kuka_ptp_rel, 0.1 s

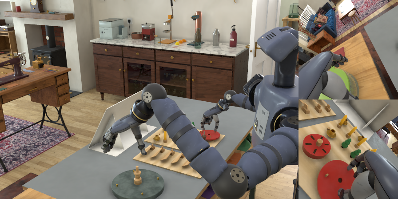R joints -47 29 62 107 70 -63 -26, 214 -611 64, 2 0 -100, 97 -24 2, 32, tips 15 14 125, 15 79 125, 6 44 74, -10 40 66, -22 39 60. L joints 81 41 -46 91 68 -93 19, 610 225 392, 0 0 -100, -94 34 0, 96, tips 15 12 123, 21 -106 124, 4 -106 125, -13 -107 122, -28 -104 102. Torso joints 777. Base. Camera 511 1236 930, 2 -94 -35, -100 -1 -3

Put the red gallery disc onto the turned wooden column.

R: PTP_REL {A1 0.05, A2 -0.20, A3 -0.19, A4 -0.04, A5 -0.10, A6 0.18, A7 -0.15}
R: GRIP(32.0)
